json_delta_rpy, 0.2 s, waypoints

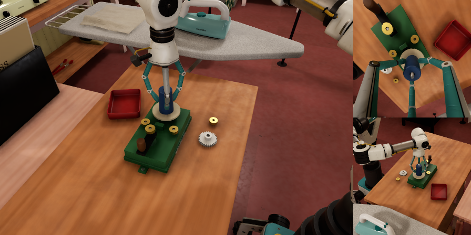R 567 -68 111, 0 0 -100, 56 -83 0, 38, tips 0 -25 199, 22 12 199, -22 12 199. Camera 286 424 598, 32 -64 -70, -90 -44 -1

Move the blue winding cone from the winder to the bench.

{"arm": {"position": {"x": 0.0, "y": 0.7, "z": 26.8}, "rotation": {"roll": 0.1, "pitch": 0.0, "yaw": -0.5}, "grip": 0.13, "thumb": {"thumb_x": 0.0, "thumb_y": 11.2, "thumb_z": -3.5}, "index": {"index_x": -15.5, "index_y": -8.6, "index_z": -5.5}, "middle": {"middle_x": 16.4, "middle_y": -8.7, "middle_z": -5.5}}}
